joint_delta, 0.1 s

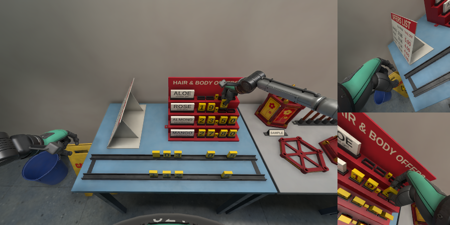R joints 71 48 -85 71 59 -44 36, 627 -297 190, 1 0 -100, 100 0 1, 7, tips 15 35 124, 24 57 125, 6 57 125, -10 43 56, -22 41 51. L joints 58 102 -91 128 39 -33 55, 346 378 186, 0 0 -100, -100 0 0, 5, tips 15 -39 124, 21 -82 125, 6 -37 72, -10 -40 66, -22 -39 60. Torso joints 428. Base. Head 0 46. Camera 83 0 669, 69 0 -72, 0 -100 0

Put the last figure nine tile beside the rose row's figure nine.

R500500499501496500501493t501510497i499495498m500495498r500499500l501499501 L500500500500500500500499t500499499i500500500m500500500r500499499l500500500 B500500500
